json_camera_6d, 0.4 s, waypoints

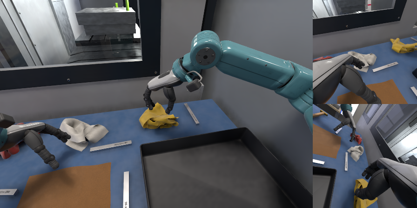R 10 12 476, 0 80 60, -91 -25 33, 42, tips 15 19 124, 21 75 125, 4 75 125. L -274 130 418, 55 68 48, 30 38 -87, 96, tips 15 12 123, 21 -106 124, 4 -106 125. Base. Head -26 37. Camera 465, 0 -80 -60
{"right": {"position": [0.010, 0.012, 0.476], "rotation": [-0.412, 0.548, -0.728, -0.911, -0.251, 0.326], "gripper": 0.042, "thumb": [0.015, 0.019, 0.124], "index": [0.021, 0.075, 0.125], "middle": [0.004, 0.075, 0.125]}, "left": {"position": [-0.274, 0.130, 0.418], "rotation": [0.781, -0.625, -0.007, 0.298, 0.382, -0.875], "gripper": 0.096, "thumb": [0.015, 0.012, 0.123], "index": [0.021, -0.106, 0.124], "middle": [0.004, -0.106, 0.125]}, "base": [0.000, 0.000, 0.000], "head": [-0.449, 0.650]}

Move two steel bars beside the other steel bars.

{"right": {"position": [0.011, 0.012, 0.477], "rotation": [-0.412, 0.548, -0.728, -0.911, -0.253, 0.325], "gripper": 0.042, "thumb": [0.015, 0.018, 0.124], "index": [0.021, 0.075, 0.125], "middle": [0.004, 0.075, 0.125]}, "left": {"position": [-0.168, 0.094, 0.476], "rotation": [0.962, -0.238, 0.132, 0.243, 0.533, -0.811], "gripper": 0.096, "thumb": [0.015, 0.012, 0.123], "index": [0.021, -0.106, 0.124], "middle": [0.004, -0.106, 0.125]}, "base": [0.000, 0.000, 0.000], "head": [-0.449, 0.650]}
